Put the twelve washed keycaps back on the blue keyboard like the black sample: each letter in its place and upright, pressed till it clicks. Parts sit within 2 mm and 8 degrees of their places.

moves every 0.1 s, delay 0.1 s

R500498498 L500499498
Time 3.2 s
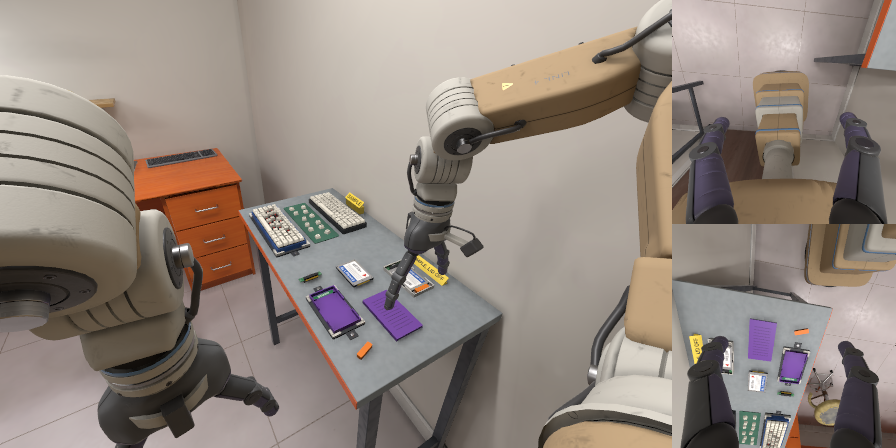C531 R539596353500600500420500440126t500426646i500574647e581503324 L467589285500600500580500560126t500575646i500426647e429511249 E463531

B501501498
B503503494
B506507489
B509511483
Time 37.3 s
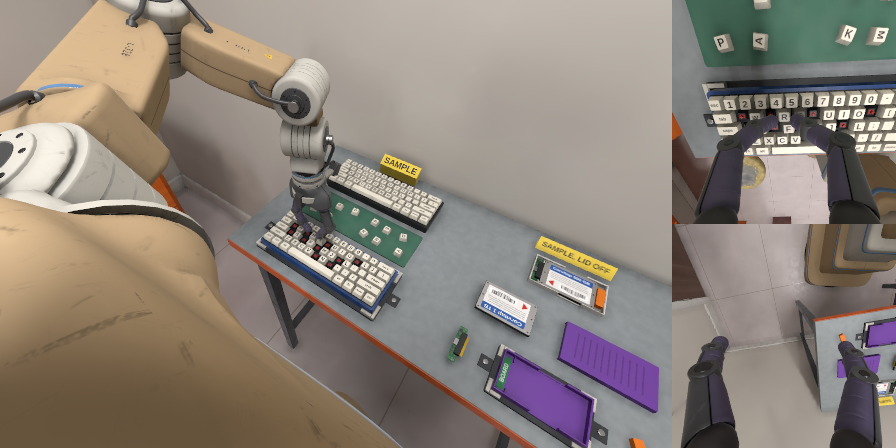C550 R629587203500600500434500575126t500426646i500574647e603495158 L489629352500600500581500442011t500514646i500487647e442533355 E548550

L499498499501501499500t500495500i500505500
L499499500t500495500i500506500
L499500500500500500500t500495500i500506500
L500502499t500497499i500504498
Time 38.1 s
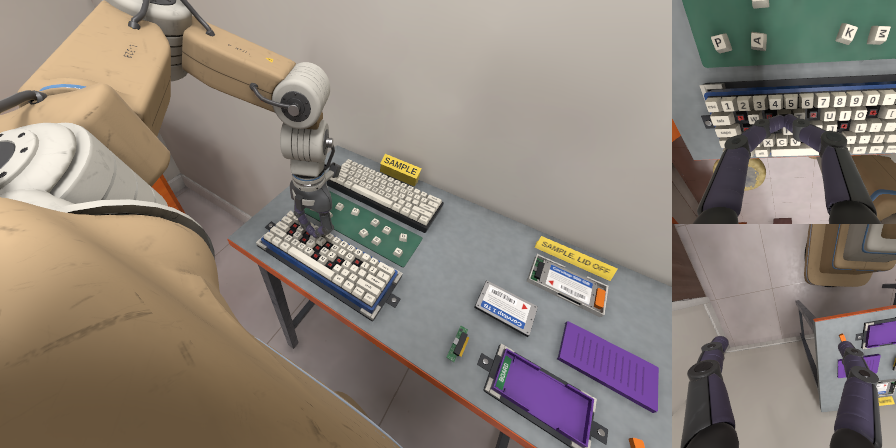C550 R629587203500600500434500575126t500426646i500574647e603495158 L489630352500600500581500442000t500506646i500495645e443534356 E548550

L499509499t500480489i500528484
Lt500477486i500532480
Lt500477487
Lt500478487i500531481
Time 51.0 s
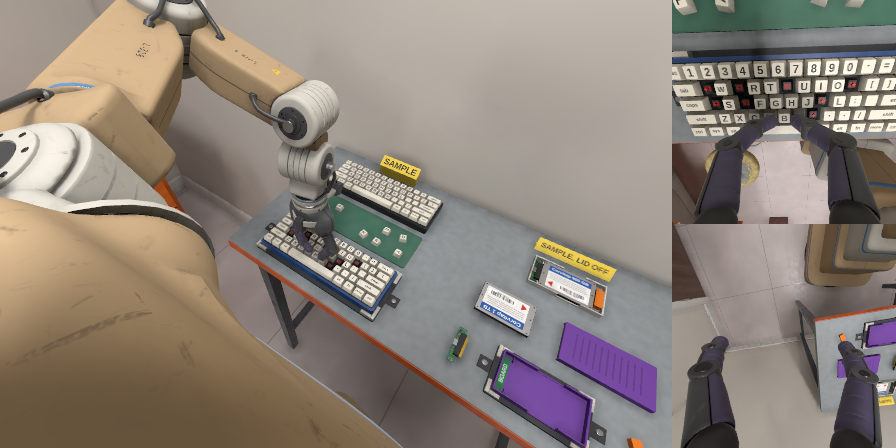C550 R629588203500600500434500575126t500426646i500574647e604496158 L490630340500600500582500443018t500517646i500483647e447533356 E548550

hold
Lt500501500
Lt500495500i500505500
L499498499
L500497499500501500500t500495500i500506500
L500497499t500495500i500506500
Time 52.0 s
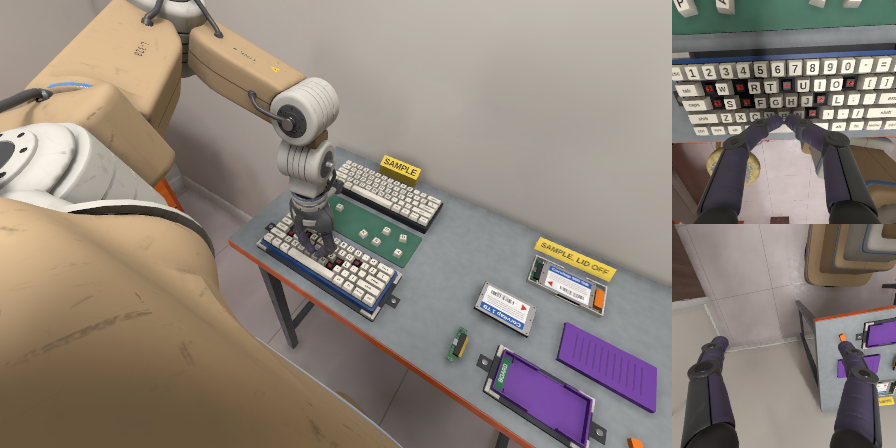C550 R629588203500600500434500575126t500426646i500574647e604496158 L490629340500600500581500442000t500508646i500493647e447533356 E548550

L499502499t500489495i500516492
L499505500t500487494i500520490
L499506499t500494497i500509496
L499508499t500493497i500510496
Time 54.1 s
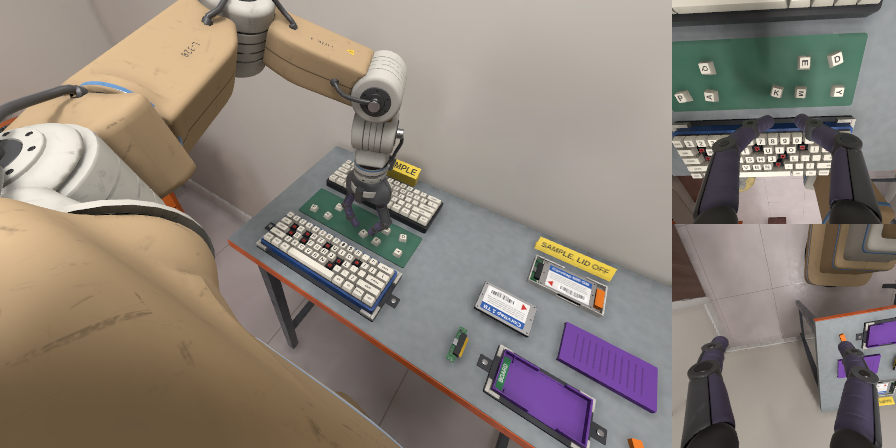C550 R629588202500600500434500575126t500426646i500574647e603496158 L521628356499600499581500442024t500521646i500481647e476532353 E548550

L528521515
L514517509
L504509503
hold
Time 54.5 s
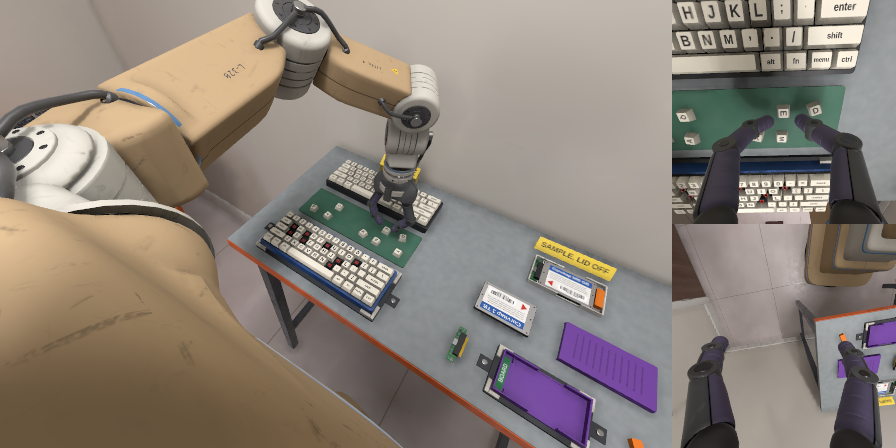C550 R629588202500600500434500575126t500426646i500574647e603496158 L531635361500600500582500443024t500521646i500481647e485538350 E548550

hold
L498499500
hold
hold
hold
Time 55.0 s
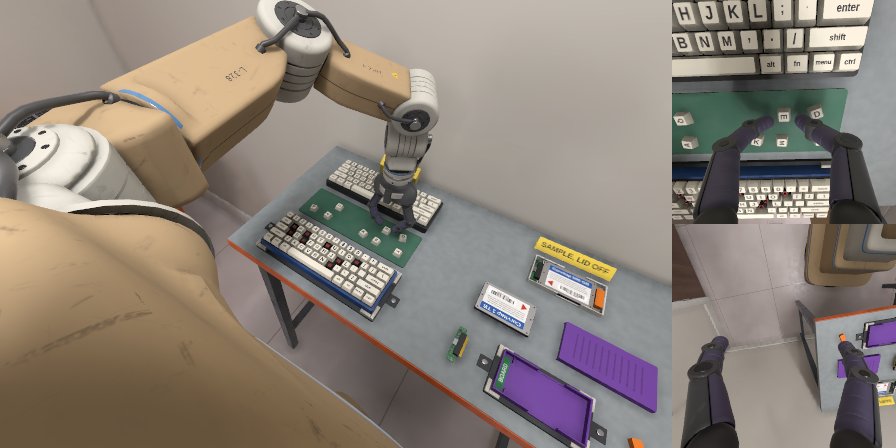C550 R629588202500600500434500575126t500426646i500574647e603496158 L531635362500600500582500443024t500521646i500481647e485538350 E548550

L499504499t500495500i500506500
L499509499500501500500
L499507499t500495500i500506500
L498502500t500495500i500506500
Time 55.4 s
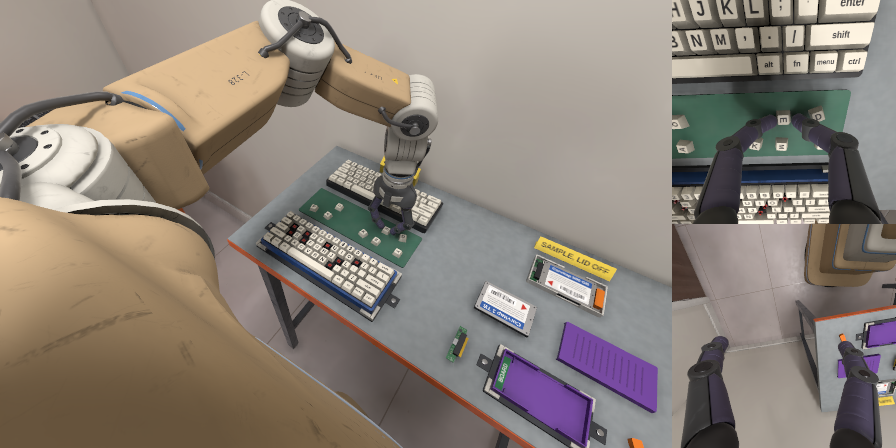C550 R629588202500600500434500575126t500426646i500574647e603496158 L531638361500600500581500442014t500516646i500486647e486540350 E548550

Lt500495500i500506500
L499499499t500499500i500502499
L499494499t500499499i500504498
L497487499499498500500
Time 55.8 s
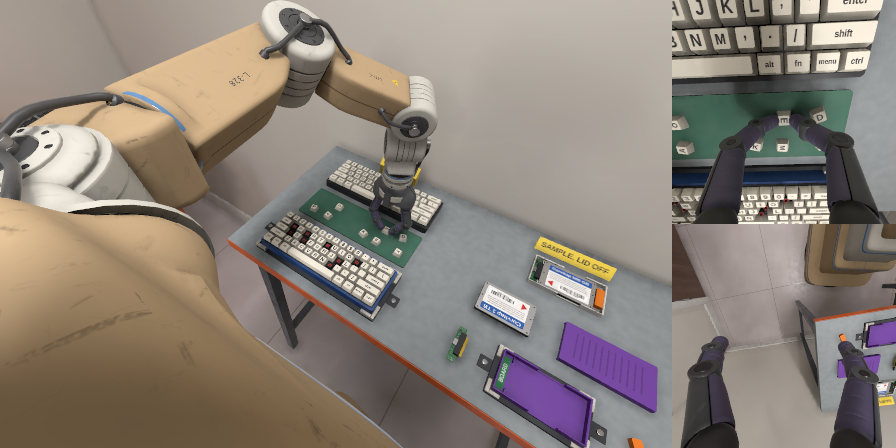C550 R629588202500600500434500575126t500426646i500574647e603496158 L531637361500600500581500442011t500515646i500487647e486539350 E548550

L487476498500489500500t500498499i500503499
L474469496500477500500
L460475494500463500500
L450485493499453500500
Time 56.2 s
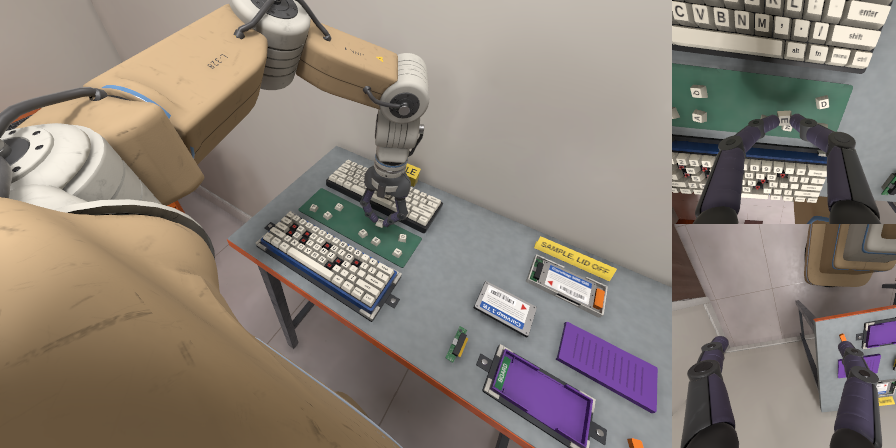C550 R629588202500600500434500575126t500426646i500574647e603496158 L522627360500600501595500470011t500515646i500487647e473534354 E548550

L445494492499447500500
L441498491500443500500e444503505
L443500491500445501500
L446500491499448501500
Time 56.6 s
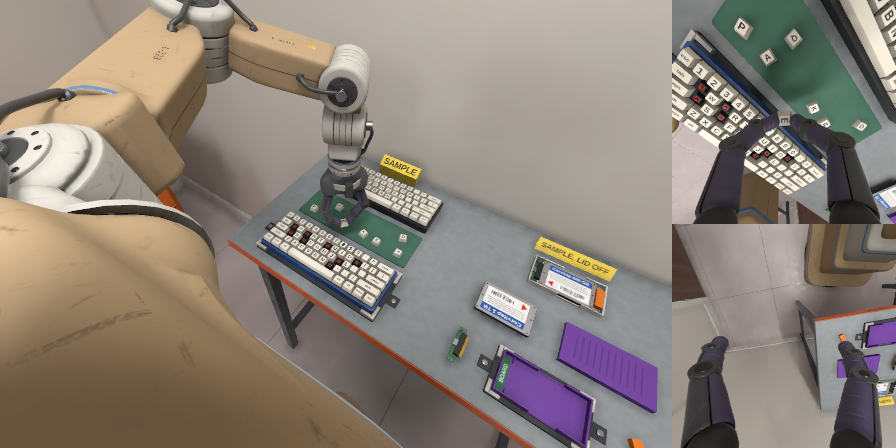C550 R629588202500600500434500575126t500426646i500574647e604496158 L499627357501600501589499545011t500515646i500487647e450536356 E548550

L456502493499457500500
L467504495500467500500
L481504496500482501500
L494503498500494501500
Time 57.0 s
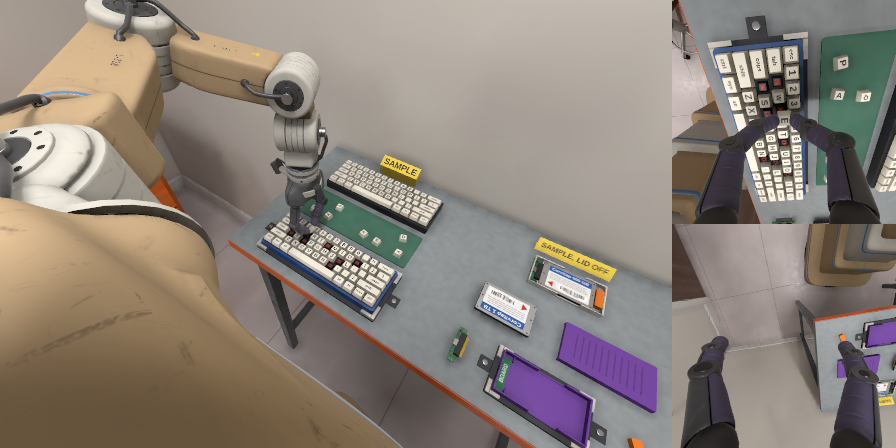C550 R629588203500600500434500575126t500426646i500574647e604496158 L485628355501600501559499581011t500515646i500487647e437538354 E548550

L499502499
hold
hold
hold
L499501499500501500500
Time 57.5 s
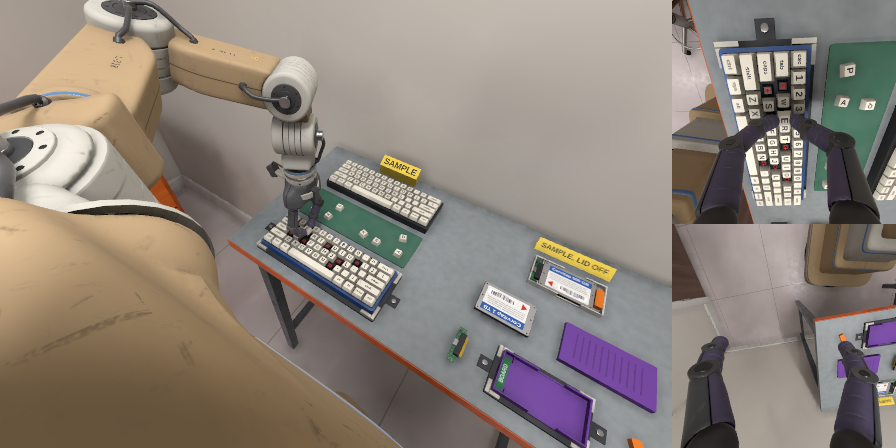C550 R629588203500600500434500575126t500426646i500574647e604496158 L485629355500600500558500581011t500515646i500487647e437538354 E548550

L500503499500502500500
L500503499500502500500
hold
hold
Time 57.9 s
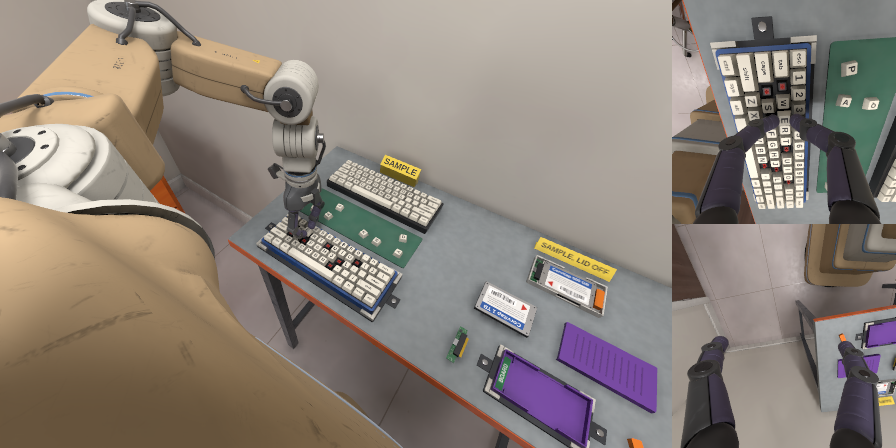C550 R629588203500600500434500575126t500426646i500574647e604496158 L485630355500600500560500580011t500515646i500487647e437539355 E548550

hold
L499498499t500499500i500501500
Lt500501500i500501500
L500497499t500502500i500498500
Lt500504500i500496500
Lt500504500i500495500
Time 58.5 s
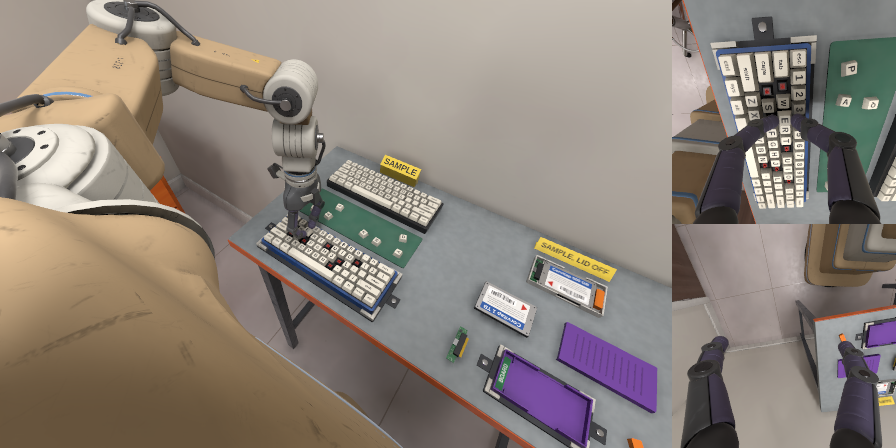C550 R629588203500600500434500575126t500426646i500574647e604496158 L485630355500600500560500580015t500517646i500485647e437539354 E548550

Lt500502500
hold
hold
L499498500500499500500t500494500i500506500
L499497500500498500500
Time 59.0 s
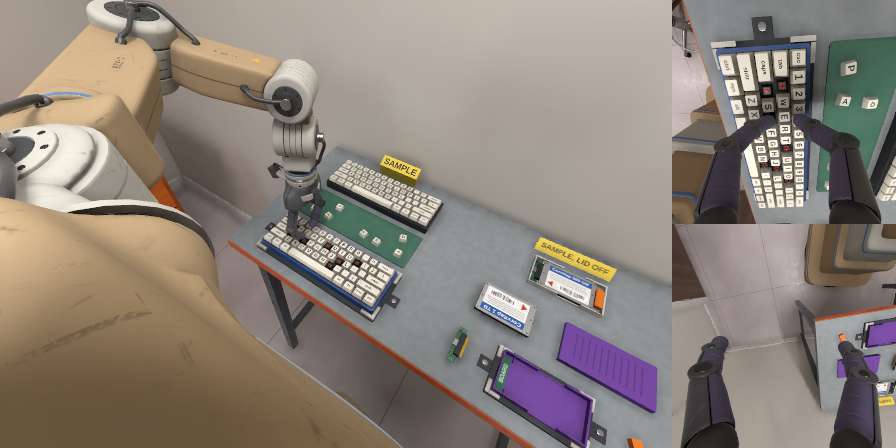C550 R629588203500600500434500575126t500426646i500574647e604496158 L485630355500600500559500580019t500518646i500483647e437539354 E548550

Lt500494499i500507499
L499497499t500494499i500507499
L499498499t500495500i500506500
L500499499t500496500i500505500
